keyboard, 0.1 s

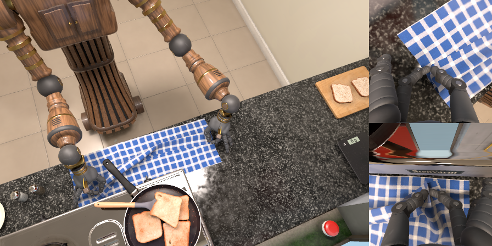R -281 1219 175, 28 86 -42, -87 5 -48, 1, tips 0 -13 145, 23 100 131, 0 6 147, -23 96 135. L 211 1236 414, -20 90 -37, -94 -7 34, 0, tips 0 9 146, 23 -85 142, 0 -7 148, -23 -94 136. Camera 1257, 6 93 37, 100 -7 0

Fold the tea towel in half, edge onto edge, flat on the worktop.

R> d1 x1 L> d1 r2
